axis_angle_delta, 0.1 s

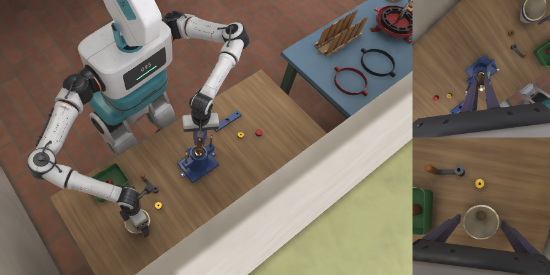R 474 -366 63, 0 0 -100, 99 -13 0, 121. L 441 4 219, 0 0 -100, -61 -79 0, 18. Base. Camera 942 -532 1546, -32 37 -87, 70 71 4

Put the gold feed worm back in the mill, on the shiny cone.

right position: 0.0 0.0 0.0; rotation: 0.99 -0.01 0.14 0.1
left position: 0.1 0.0 -1.6; rotation: 0.99 -0.09 -0.08 0.3; gripper: 0.1
base: 0.0 0.0 0.0
